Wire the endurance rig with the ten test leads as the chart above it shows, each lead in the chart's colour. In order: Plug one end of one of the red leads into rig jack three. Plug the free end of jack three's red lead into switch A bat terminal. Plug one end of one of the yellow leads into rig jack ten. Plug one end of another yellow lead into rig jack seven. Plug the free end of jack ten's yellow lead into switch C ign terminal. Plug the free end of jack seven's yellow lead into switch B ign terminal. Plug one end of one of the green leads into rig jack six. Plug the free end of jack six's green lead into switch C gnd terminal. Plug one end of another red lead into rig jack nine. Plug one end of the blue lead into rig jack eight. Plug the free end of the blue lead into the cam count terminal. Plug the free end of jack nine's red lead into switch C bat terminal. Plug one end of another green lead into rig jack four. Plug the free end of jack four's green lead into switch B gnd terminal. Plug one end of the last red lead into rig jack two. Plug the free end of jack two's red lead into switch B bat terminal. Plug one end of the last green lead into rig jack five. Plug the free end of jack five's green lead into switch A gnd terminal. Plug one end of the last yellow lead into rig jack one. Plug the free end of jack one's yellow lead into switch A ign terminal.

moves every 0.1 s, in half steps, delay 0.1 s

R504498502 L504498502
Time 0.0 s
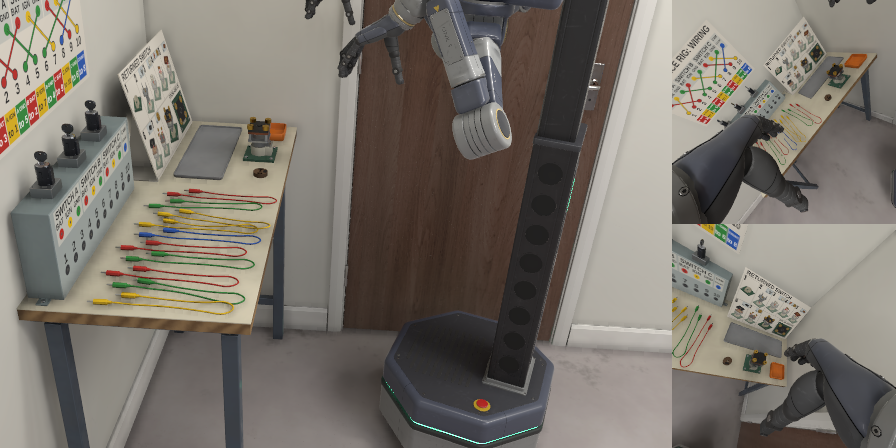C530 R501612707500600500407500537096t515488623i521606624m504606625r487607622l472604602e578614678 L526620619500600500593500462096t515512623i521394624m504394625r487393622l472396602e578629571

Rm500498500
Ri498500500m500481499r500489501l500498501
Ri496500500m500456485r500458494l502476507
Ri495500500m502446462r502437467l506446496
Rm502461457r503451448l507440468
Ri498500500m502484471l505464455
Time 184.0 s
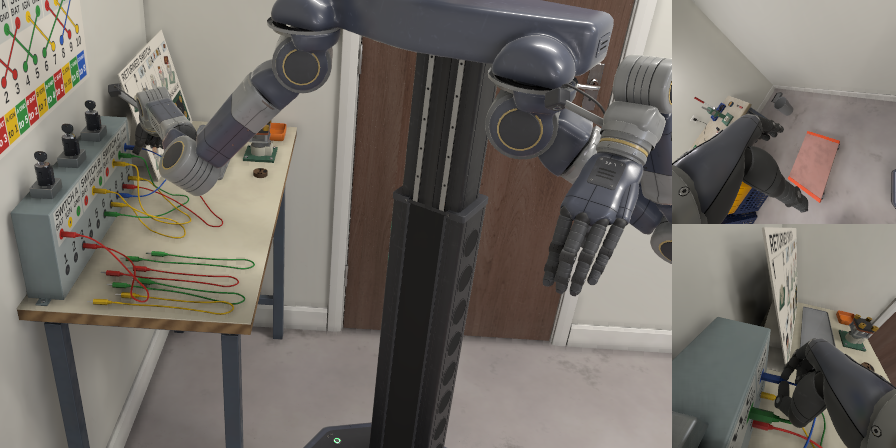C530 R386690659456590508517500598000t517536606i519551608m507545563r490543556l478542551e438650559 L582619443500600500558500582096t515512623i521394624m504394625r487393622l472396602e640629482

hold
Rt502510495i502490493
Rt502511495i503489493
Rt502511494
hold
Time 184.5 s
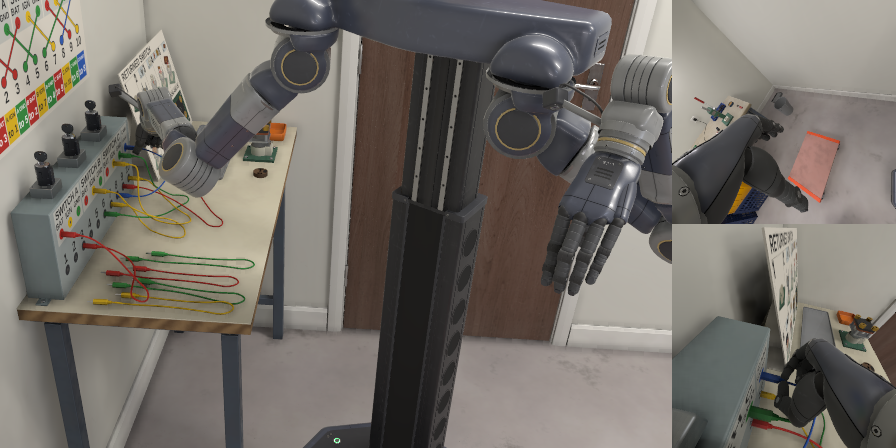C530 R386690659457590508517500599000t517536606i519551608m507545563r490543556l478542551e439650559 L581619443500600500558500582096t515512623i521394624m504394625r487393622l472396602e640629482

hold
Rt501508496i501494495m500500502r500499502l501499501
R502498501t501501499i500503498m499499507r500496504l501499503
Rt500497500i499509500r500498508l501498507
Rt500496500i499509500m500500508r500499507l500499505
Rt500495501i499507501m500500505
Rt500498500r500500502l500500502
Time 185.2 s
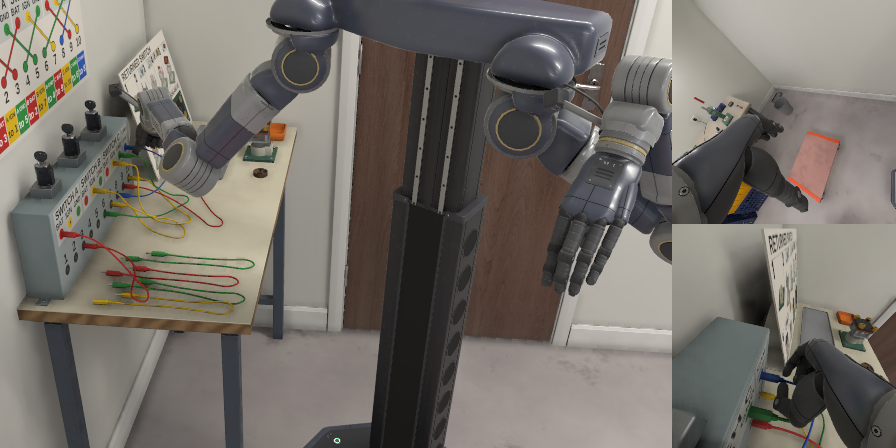C530 R386689659457590508517500598005t517533606i518561608m506544573r490540565l478540557e439650559 L581619442500600500558500582096t515512623i521394624m504394625r487393622l472396602e640629482

Ri500501500m500500502
Rr500500501
R502500501i500499500l501500501
R504500500
R511496501
R515492500
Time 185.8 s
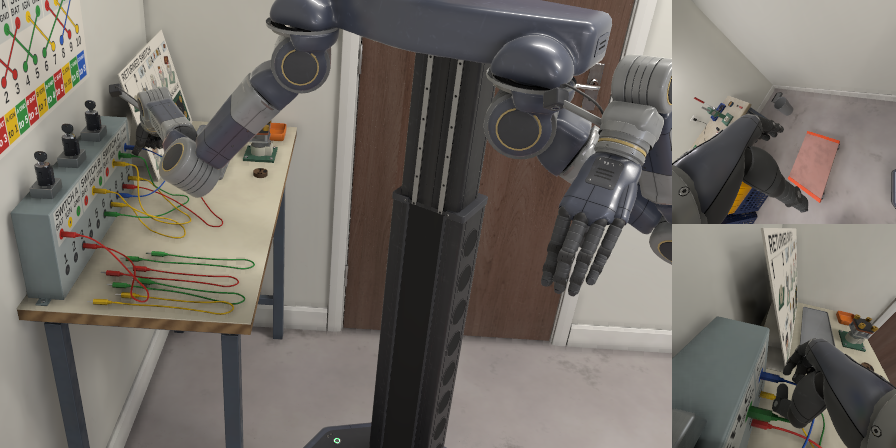C530 R386689659457590508517500598005t517532606i518562608m506543574r490540566l479539559e439650559 L581619442500600500558500582096t515512623i521394624m504394625r487393622l472396602e640629482

R522482499
R525474498
R515480500
hold
hold
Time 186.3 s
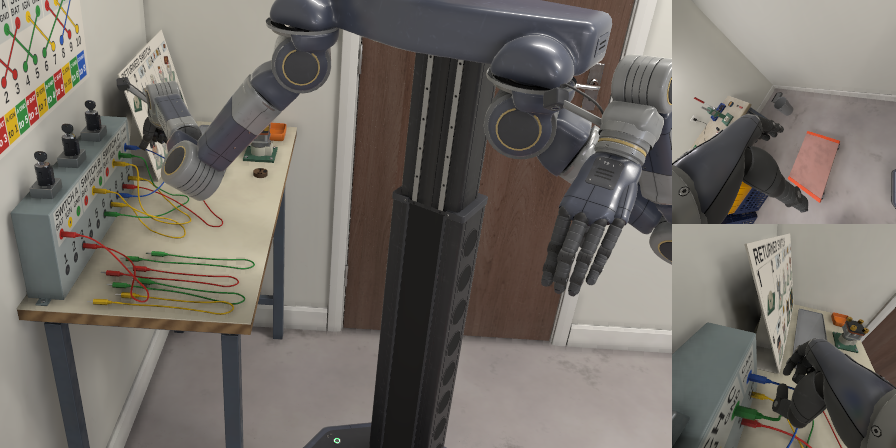C530 R391685659456590508517500598005t517532606i518562608m506543574r490540566l479539559e440651558 L581619442500600500558500582096t515512623i521394624m504394625r487393622l472396602e640629482

hold
R519496507498504499500t500505501i500495500
R538496513499510497500e496496498
R547512526499520497500t500504500i501494500
R551530539498530499500i501494500
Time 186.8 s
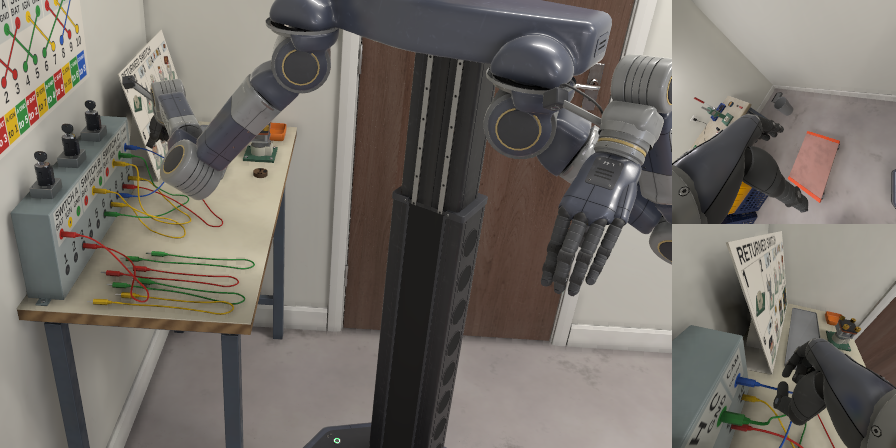C530 R397686662458590511525500597000t517537607i518557608m506543574r490540566l479539559e439650558 L581619442500600500558500582096t515512623i521394624m504394625r487393622l472396602e640629482

R554540546499534497500i501494499
R551544547497534497500t500501500
R548546544497534497500t500502500
R545550540499534497500t500504500
R530562525499534497500t500505500
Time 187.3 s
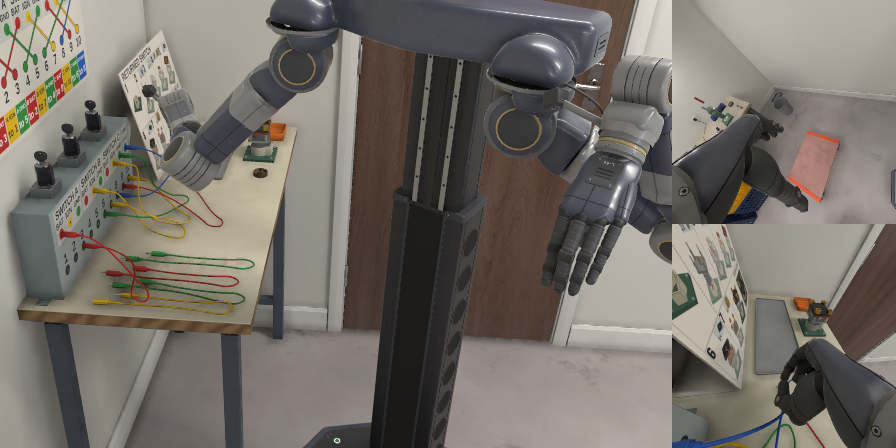C530 R411698675466592521555501584000t517539607i519551608m506543574r490540566l479539559e438649566 L581619443500600500558500582096t515512623i521394624m504394625r487393622l472396602e640629482

R513572510497534497500t500500499
R502570501498534495500t501502498i501497498m500500498r500500498l500500499
R498558499497534497500m500500497r500500497l500500498
R498538499499534497500t501506497i501494497m500500497r500500497l500500497
R500520500499532497500t501510495i501490495m500500497r500500497
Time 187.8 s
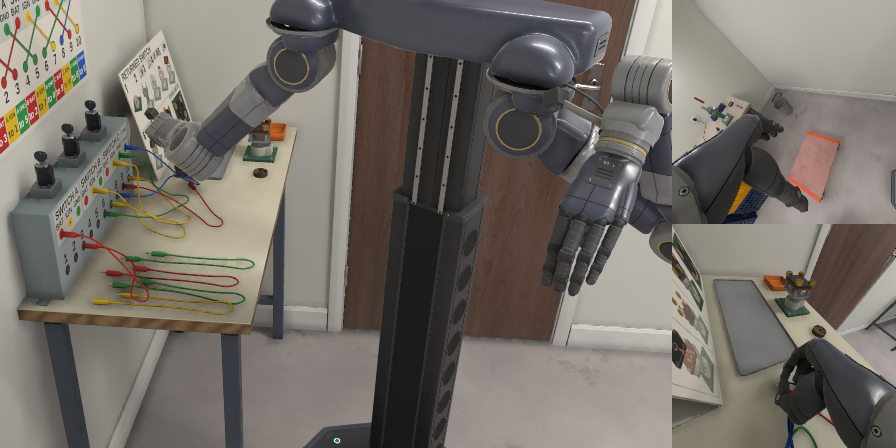C530 R412715676477593528578500562000t518540606i520551607m506544572r490540563l479539557e438648577 L581619443500600500558500582096t515512623i521394624m504394625r487393622l472396602e640629482

R503508499498520499500t501511494i501490494m500500497r500500497l501500498
R502502501500506500500t502511494m500500497r500500497l501501498
Ri502490493m500500497r500500497l501501498
Rm500500497r500501497l500500498
R501500498r500500498
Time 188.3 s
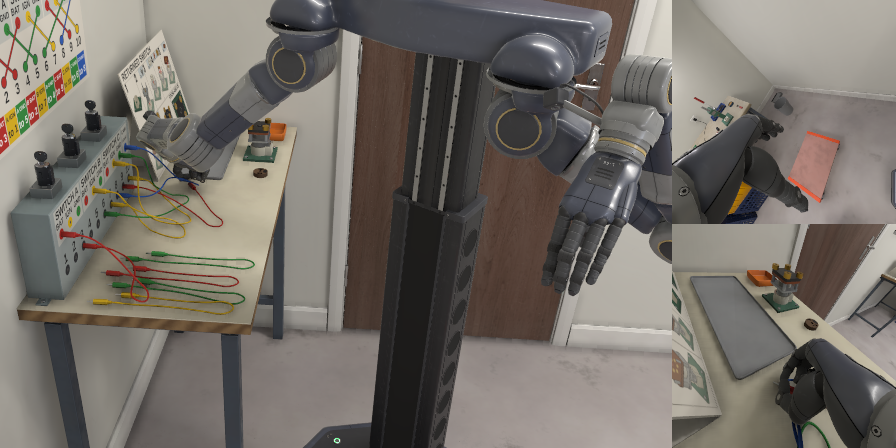C530 R413716676480593530583500555000t517540606i519550607m507544567r490540559l479540554e438647581 L581619443500600500558500582096t515512623i521394624m504394625r487393622l472396602e640629482

R506502492t501507496i501495496m500500501r500500501l500500501
R511504485t501498500i500505499m500500502r500499503l500500503
R515506482t501492500i499512500m500500507r500500506l500499503
R514508478t501490502i499511501l500500502
R514512478t500491501m500500505r500501503l500500502
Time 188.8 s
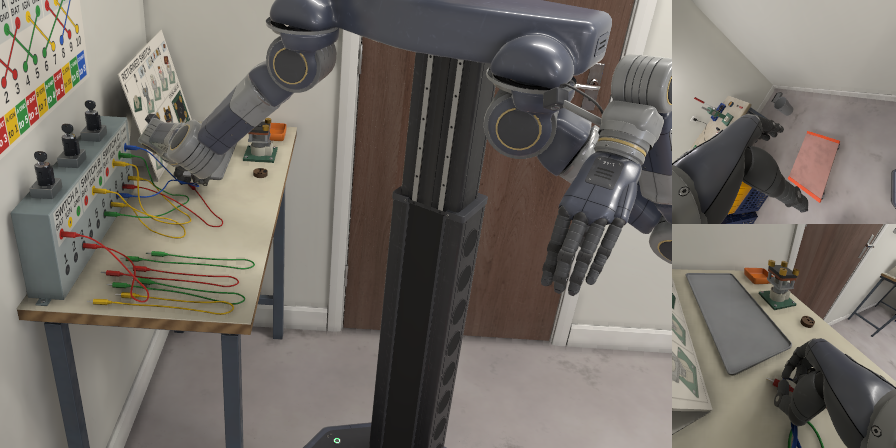C530 R415718672480593530583500555003t518534606i519560607m507543572r490540564l478539556e439649575 L581619443500600500558500582096t515512623i521394624m504394625r487393622l472396602e640629482

R514514480t499494500r500500502e503508479
R510518487l500500502
R506520496
R504520500t499501500
R504516502t499502500
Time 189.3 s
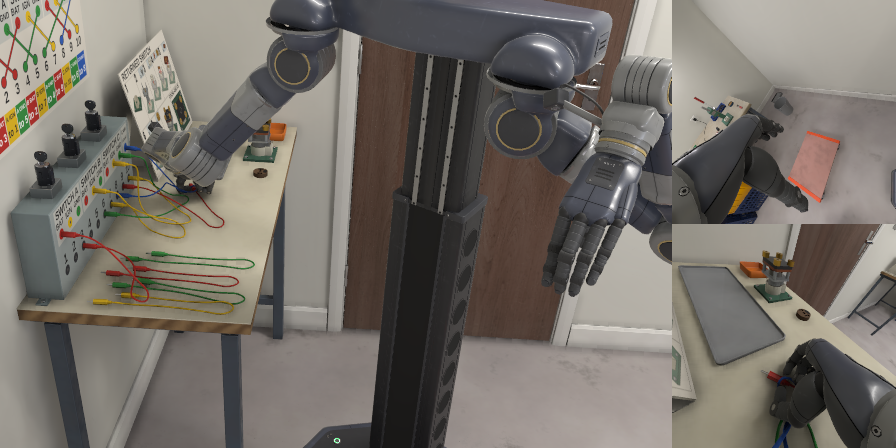C530 R417721669480593530583500555010t519528606i518562608m507543574r490540566l478540559e440651573 L581619442500600500558500582096t515512623i521394624m504394625r487393622l472396602e640629482

R504512502t498503500l501499501
hold
hold
Rt497502501
Rt497503501
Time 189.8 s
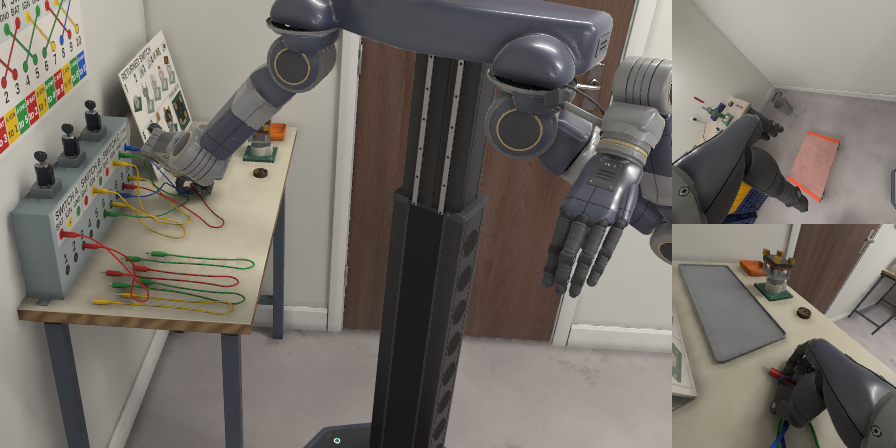C530 R416722669480593530583501555008t519530606i518562608m507543574r490540566l479539560e440651573 L582620442500600500558500582096t515512623i521394624m504394625r487393622l472396602e640629482

hold
Rt497503500m499500500
R507510503t496499501i499504500
R508498502499502497500t496498501i499505500
R509484500495506496500t496497501
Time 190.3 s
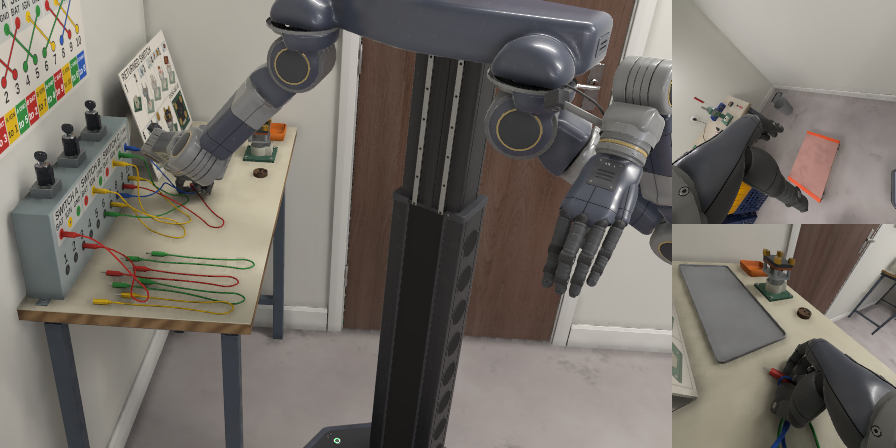C530 R417721669480593529584501555011t517529607i518566608m506543574r490540566l479539560e440650573 L581620442500600500558500582096t515512623i521394624m504394625r487393622l472396602e640629482

R508492497494510495500t497498500
R508510493494512495500
R507518494495510496500
R503514499t500500499
R503514499498502499500
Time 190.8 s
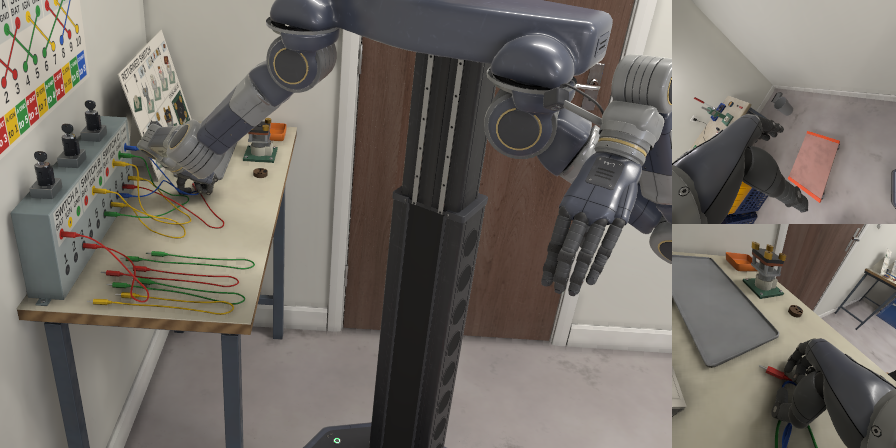C530 R418721668486595526588500547013t516527606i517567608m506543574r490540566l479539560e439648577 L582619442500600500558500582096t515512623i521394624m504394625r487393622l472396602e640629482

Rt500499501
hold
Rt500499502
Rt500502502i500496500
Rt501503502i501495500
Rt501504502i501495500
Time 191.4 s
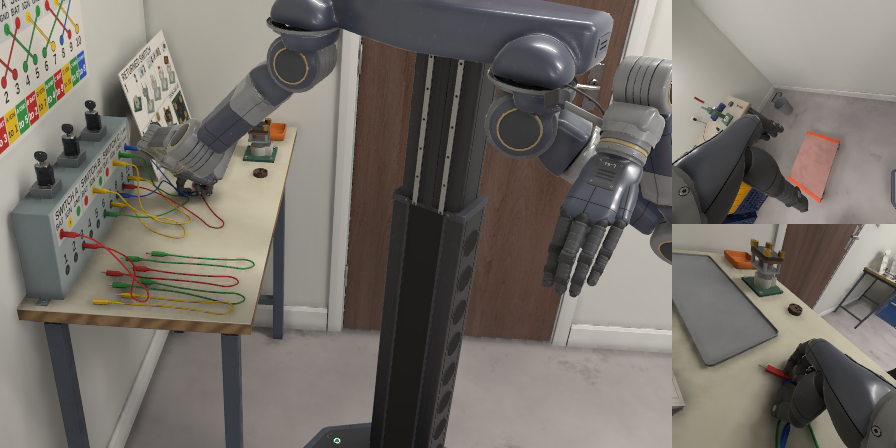C530 R418722667486596526588501547011t517528605i518565608m506543574r490540566l479539560e438648577 L582620442500600500558500582096t515512623i521394624m504394625r487393622l472396602e640629482

Rt500498501i500495499
Ri500495500
Ri500495500
Ri501495500
Rt500501501i500498499l500500499
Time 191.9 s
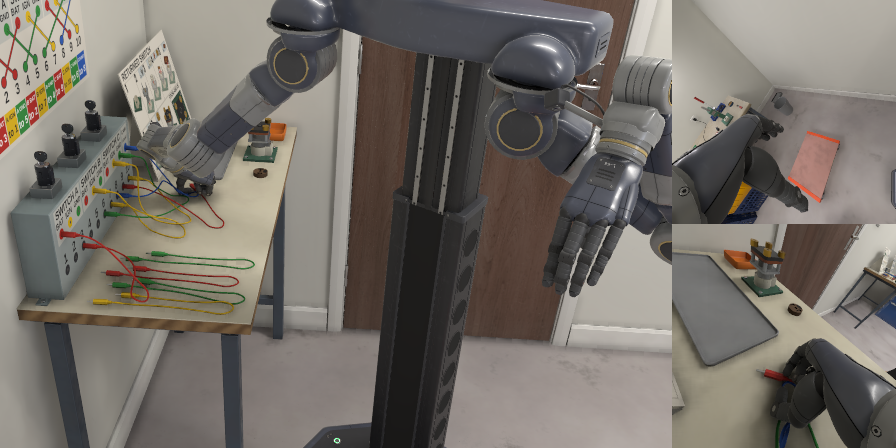C530 R418722668486596526588501547009t517527605i518558608m506543574r490540566l479539560e438648577 L582619442500600500558500582096t515512623i521394624m504394625r487393622l472396602e640629482

Rt501505501i501497498m501500498r500501498l500500498
Rt501507500i501495497m501500497r500500497l501500497
Rm500500497r500500497
Rt500505500i501496499m500500497r500500497l501500497
Rt499504499i500496499m500500497r500500497
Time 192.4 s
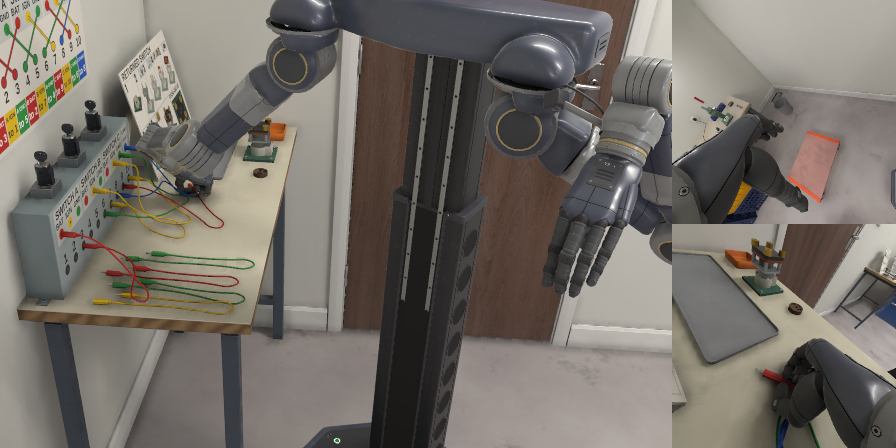C530 R417722667486596526588501547000t519533605i520554606m506543570r491540562l480539556e438648577 L581620442500600500558500582096t515512623i521394624m504394625r487393622l472396602e640629482

Rt499504499m500500497r500500497l500500498
Rt499505499i500495498m500500497r499500497l500500498
Ri501494498m500500497l500500498
Rm500500497r500501498l500501498
Rt499505498m500500497r500501498
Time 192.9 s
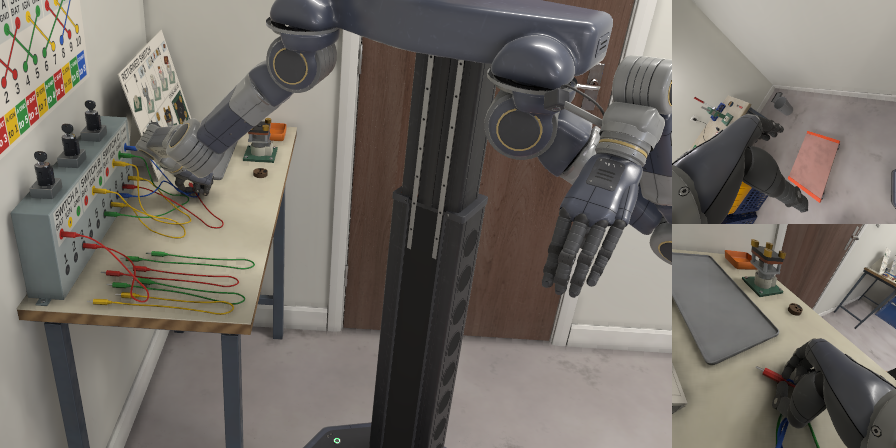C530 R418722667486595526588500547000t519534606i519553607m507543565r490540558l479539553e438648577 L581620442500600500558500582096t515512623i521394624m504394625r487393622l472396602e640629482

Rm500501498l500501499
Rt499507497i501493497r500501499l500501499
R507508503t500510496i502490495m500501499
R507506503t500510495r500502499l500501499
Rt500511495i502490495
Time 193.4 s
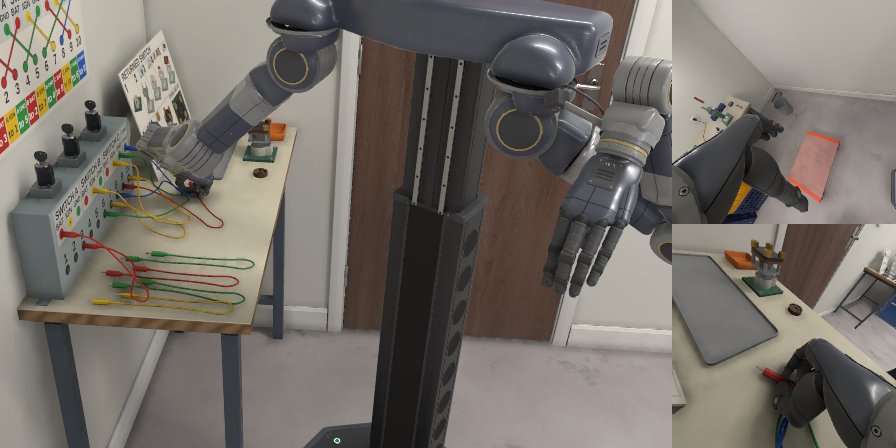C530 R418722667486596526588500547000t519535606i519551607m507545563r490542557l478541551e438648577 L581619442500600500558500582096t515512623i521394624m504394625r487393622l472396602e640629482

Ri502491495
Rt500511495r499501499l500501500
R505506502t500512494i502491494
hold
hold
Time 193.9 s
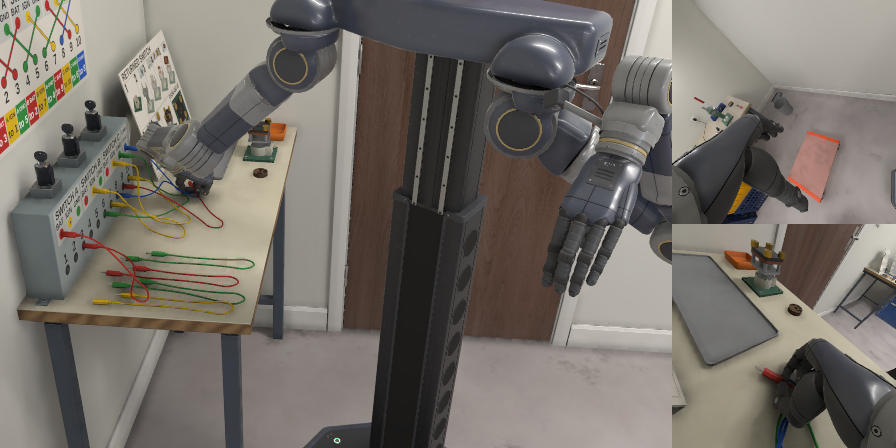C530 R418721667486596526588500547000t518535606i519550607m507545563r490543556l478542551e438648577 L581619442500600500558500582096t515512623i521394624m504394625r487393622l472396602e640629482

R515504487
R523500469500498500500
R530486450500488500500
R534466445502476501500e534536397
R521430463505470504500e530522410
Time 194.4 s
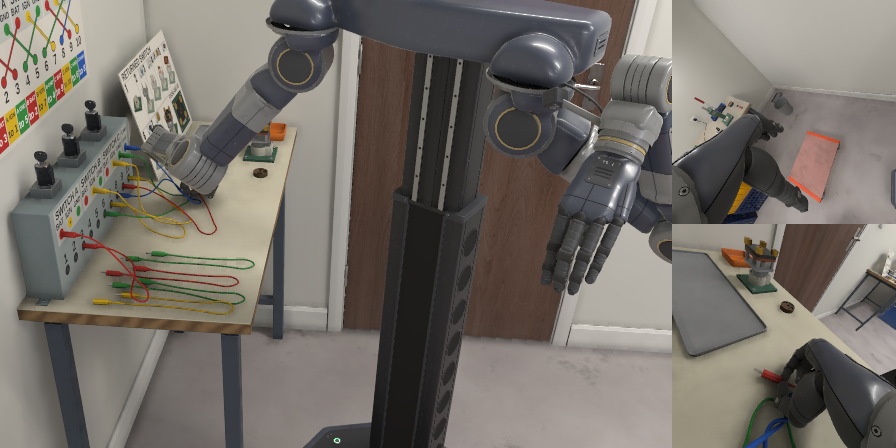C530 R423718658483595525584501555000t518536606i519551607m507545563r490543556l478542551e443654561 L581619443500600500558500582096t515512623i521394624m504394625r487393622l472396602e640629482

R505408480505468504500e519508438
R480418467503468503500e520504443
R462440443503470503500
R453456426503470503500
R450464418503468503500
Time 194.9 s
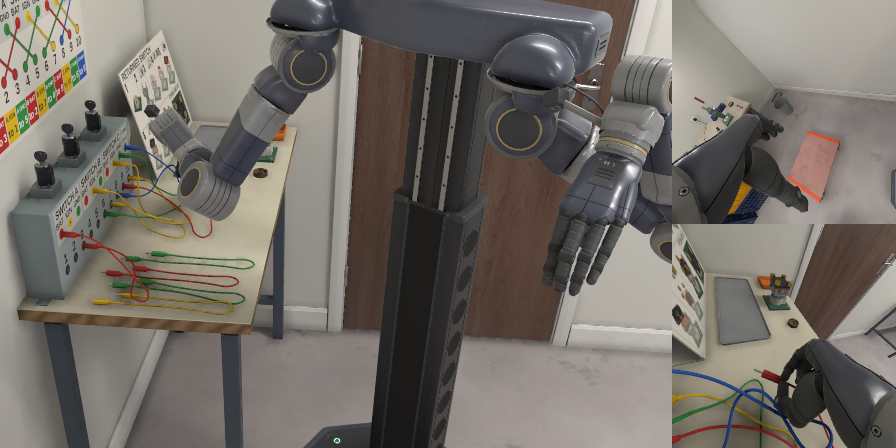C530 R417699645472594522564501577000t518536606i519551607m507545563r490543556l478542551e451657544 L581619443500600500558500582096t515512623i521394624m504394625r487393622l472396602e640629482

R448466417503468503500
R449468419500470504500e539504458
R444478430500470504500e530502468
R437490445503468503500e520502481
R434498472503468503500
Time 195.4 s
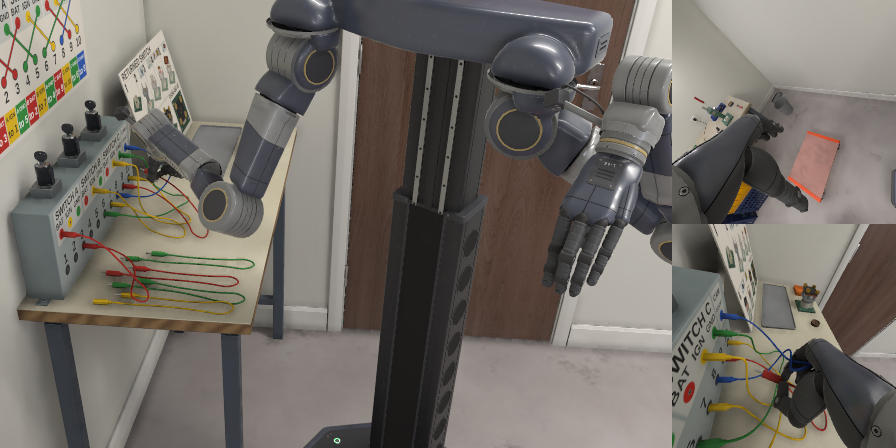C530 R401692624463592515538500592000t518536606i519551607m507545563r490543556l478542551e462659534 L582619442500600500558500582096t515512623i521394624m504394625r487393622l472396602e640629482

R437500493502470505500
R458500505502476505500
R478500505501482503500
R492498503502488501500
hold
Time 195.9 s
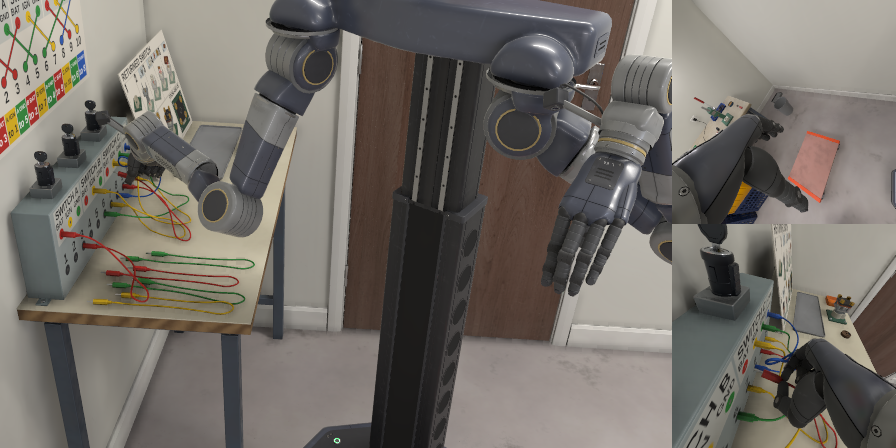C530 R391691623459591508518500598000t518536606i519551607m507545563r490543556l478542551e461659536 L581619442500600500558500582096t515512623i521394624m504394625r487393622l472396602e640629482

R501500503499500502500
hold
hold
hold
hold
